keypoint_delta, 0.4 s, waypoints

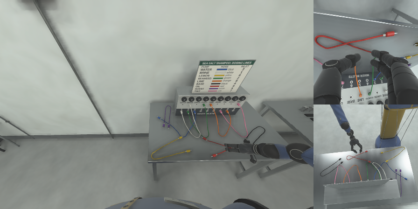R 564 794 368, -21 85 48, -98 -17 -14, 28, tips 0 -26 177, 15 25 178, -15 25 178. Base. Camera 1747, 0 68 73, 100 1 0

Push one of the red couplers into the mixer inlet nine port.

R498510498426485500449483466t500500500i500500500m500499500 B500500500
